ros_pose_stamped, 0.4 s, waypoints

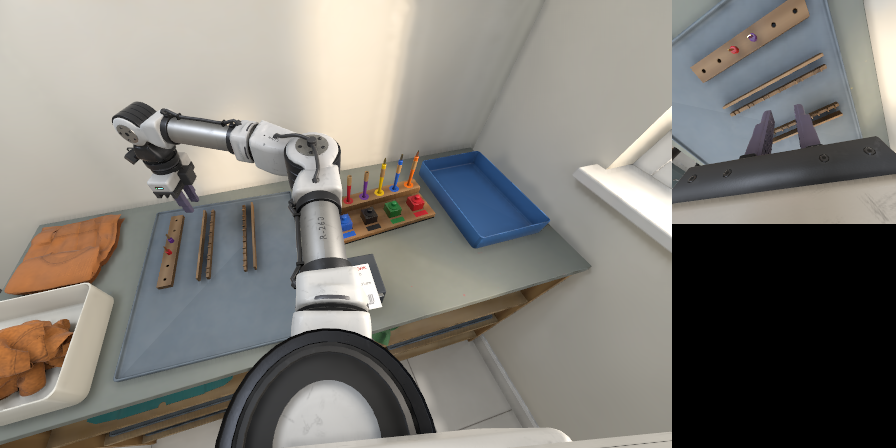R 739 340 972, 1 0 -100, 100 -9 1, 28. Base. Camera 246 -6 1464, 62 -5 -78, -7 -100 0
pose: {position: {x: 0.7393, y: 0.3401, z: 0.9718}, orientation: {x: 0.739, y: 0.674, z: 0.001, w: 0.003}}
gripper: {position: 0.0282}
base: {forward: 0.0000, left: 0.0000, turn_left: 0.000}

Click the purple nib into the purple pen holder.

pose: {position: {x: 0.7173, y: 0.4452, z: 0.9042}, orientation: {x: 0.653, y: 0.757, z: 0.003, w: 0.004}}
